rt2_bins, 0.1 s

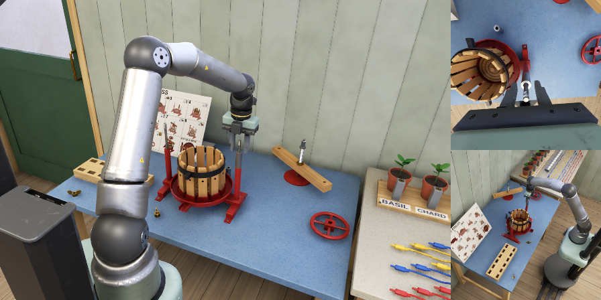R 572 -61 259, 0 0 -100, 1 -100 0, 36. Base. Camera -347 -399 832, 79 34 -51, 40 -92 2

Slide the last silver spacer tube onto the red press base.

0 131 130 145 128 128 139 158 128 128 128
